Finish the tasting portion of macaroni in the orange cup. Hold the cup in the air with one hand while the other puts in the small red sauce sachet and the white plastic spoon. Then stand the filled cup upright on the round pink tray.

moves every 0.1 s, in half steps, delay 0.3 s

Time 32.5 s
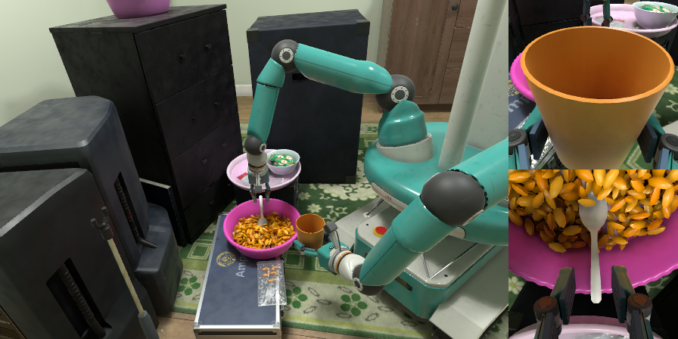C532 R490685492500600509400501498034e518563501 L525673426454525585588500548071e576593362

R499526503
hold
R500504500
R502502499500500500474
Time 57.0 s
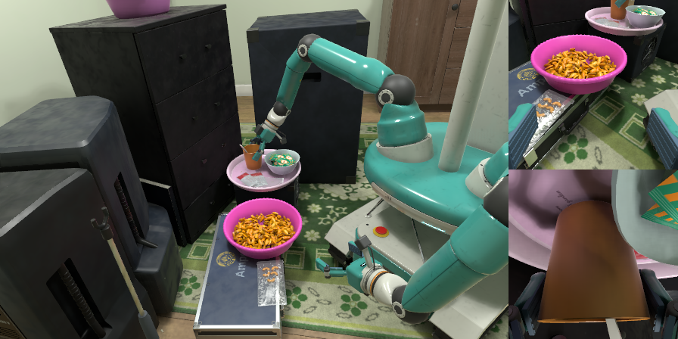C532 R482672558439576479532500405078e544566545 L538664402454525585588500548096e590584344

hold
hold
hold
R500496500
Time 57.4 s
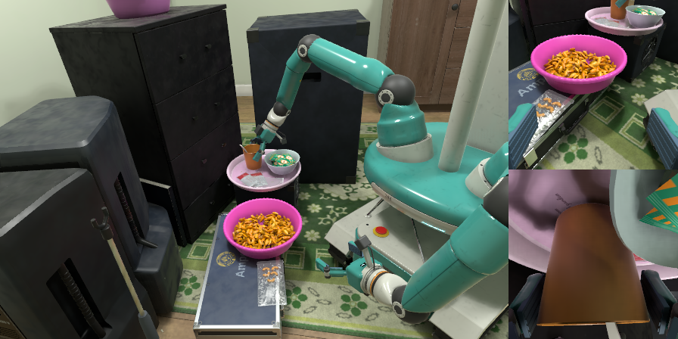C532 R482673558439577479532500405093e544567545 L538664402454525585588500548096e590584344

R501486502
R503466501
R504446503
R505426502
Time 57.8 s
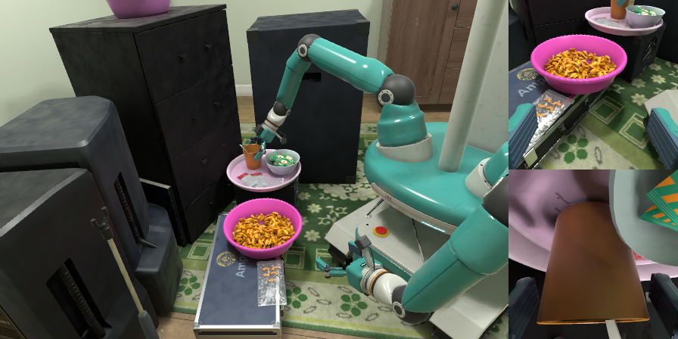C532 R482672558439577479532500405096e544565545 L538664402454525585588500548096e590584344

R505412502
R506404503
R506402503500500500500
R507416501
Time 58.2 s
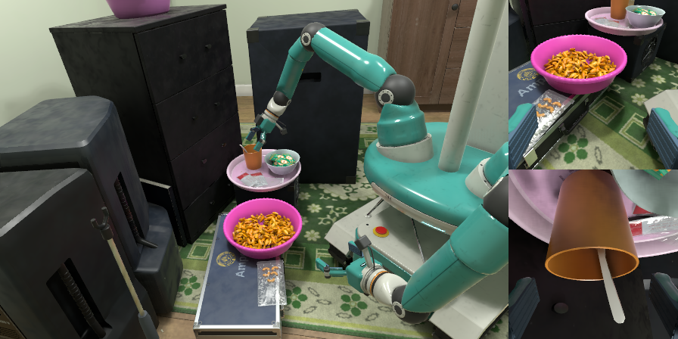C532 R483656558439577479532500405096e548553542 L538664402454525585588500548096e590584344

R504440500
R503468501
hold
hold
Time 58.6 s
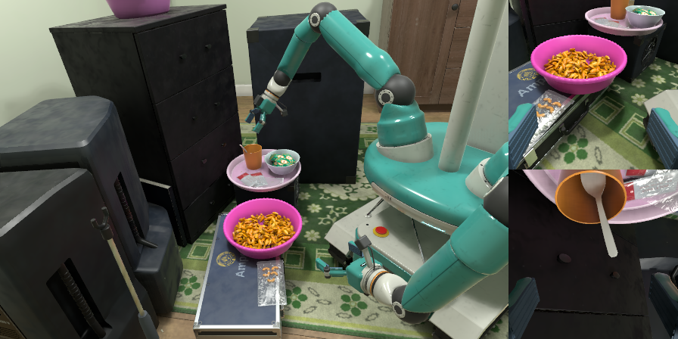C532 R484638559439577480532500405096e553540537 L538664402454525585588500548096e590584344

hold
hold
hold
hold
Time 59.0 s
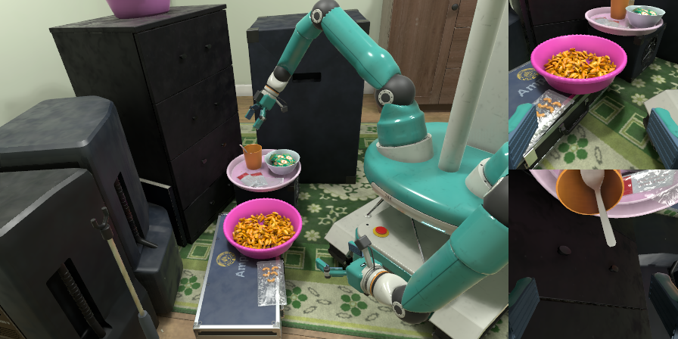C532 R485637559439577479532500405096e554539536 L538664402454525585588500548096e590584344

R500504500
hold
hold
hold
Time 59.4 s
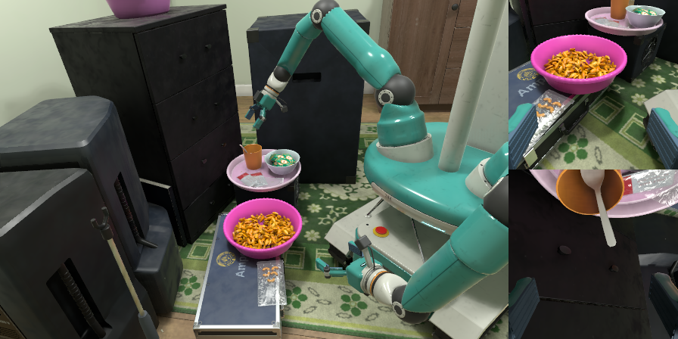C532 R485637559439577479532500405096e554540536 L538664402454525585588500548096e590584344

hold
hold
hold
hold
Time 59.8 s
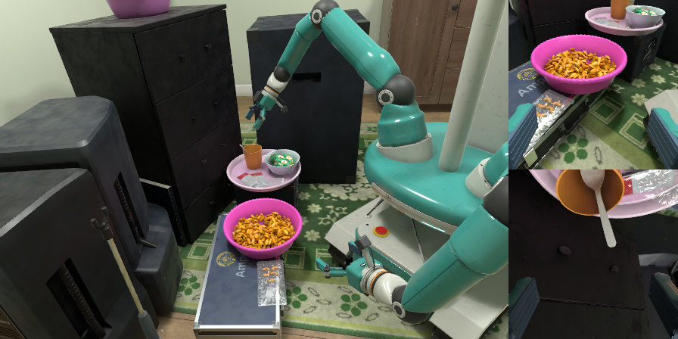C532 R484637559439577479532500405096e554540536 L538664402454525585588500548096e590584344

hold
hold
hold
hold
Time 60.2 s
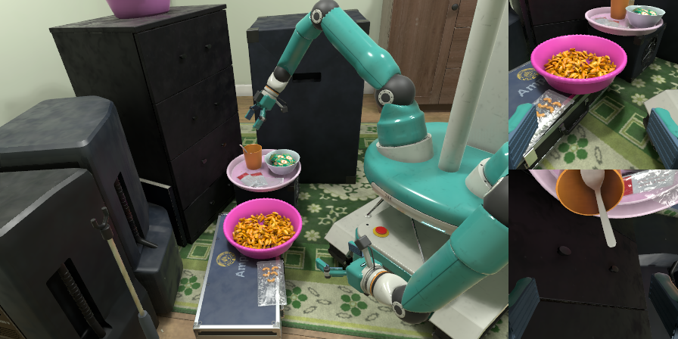C532 R484637559439577479532500405096e554540536 L538664402454525585588500548096e590584344

hold
hold
hold
hold
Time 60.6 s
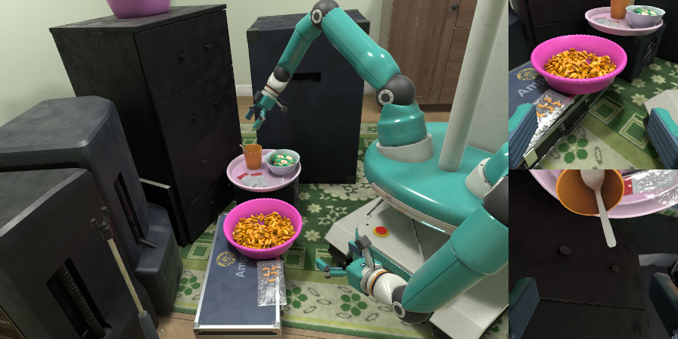C532 R484637559439577479532500405096e554540536 L538664402454525585588500548096e590584344

hold
hold
hold
hold
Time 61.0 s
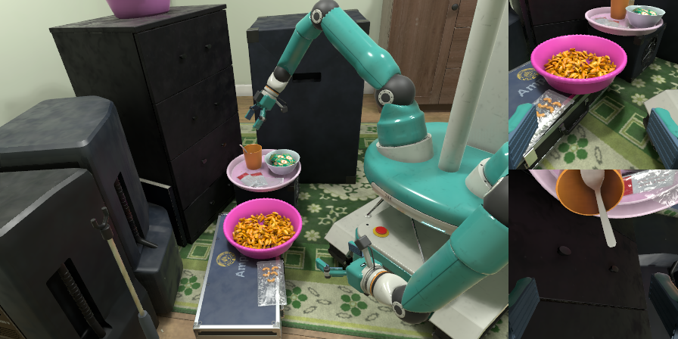C532 R484637559439577479532500405096e554540536 L538664402454525585588500548096e590584344

done
